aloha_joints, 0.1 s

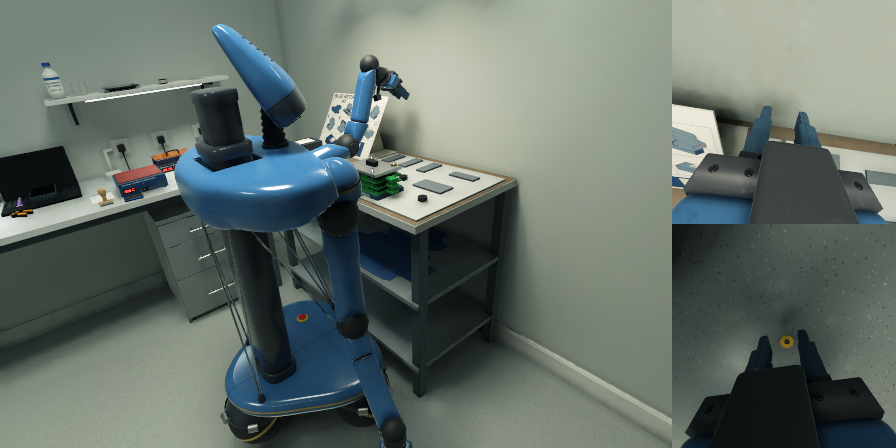R joints 101 -2 53 9 -59 -141, 69 -430 50, 16 11 -98, 56 -83 0, 36. L joints 0 91 70 0 -110 0, 754 216 1056, 78 0 -62, 0 -100 0, 33. Torso joints 200. Base. Camera -430 -992 1296, 49 75 -44, 81 -58 -10
[0.001, 1.587, 1.224, 0.001, -1.916, 0.001, 0.35, 1.767, -0.038, 0.916, 0.164, -1.027, -2.461, 0.39, 0.200, 0.000, 0.000, 0.000]

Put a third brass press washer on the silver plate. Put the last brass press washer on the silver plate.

[0.001, 1.586, 1.226, 0.001, -1.916, 0.001, 0.35, 1.767, -0.036, 0.912, 0.165, -1.024, -2.462, 0.39, 0.200, 0.000, 0.000, 0.000]
